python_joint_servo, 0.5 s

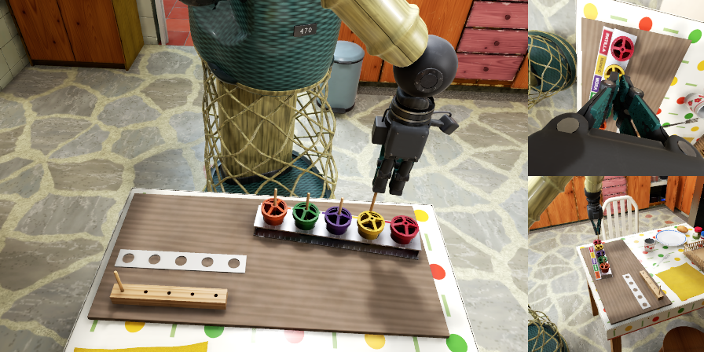R joints 133 17 39 112 -54 -50 2, 665 -36 878, 0 -1 -100, 87 -50 1, 4. Torso joints 531. Camera 1096 -445 1401, -68 26 -68, 35 94 2
arm.servo_j([2.328, 0.302, 0.681, 1.949, -0.950, -0.871, 0.026])
arm.gripper.move(0.004)
torso.move(0.531)

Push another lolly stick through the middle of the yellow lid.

arm.servo_j([2.304, 0.289, 0.684, 1.944, -0.968, -0.852, 0.047])
arm.gripper.move(0.000)
